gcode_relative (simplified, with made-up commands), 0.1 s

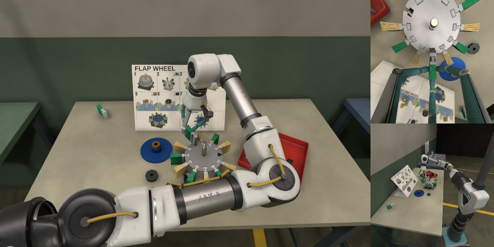R 382 -533 136, 14 8 -99, 31 94 12, 18, tips 0 -14 199, 13 8 200, -14 8 200. Base. Camera -178 -308 752, 67 -26 -69, -35 -94 1

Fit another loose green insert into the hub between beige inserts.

G91 G1 X0.0 Y0.4 Z-0.7 A0.0 B0.0 C0.0 S3.0
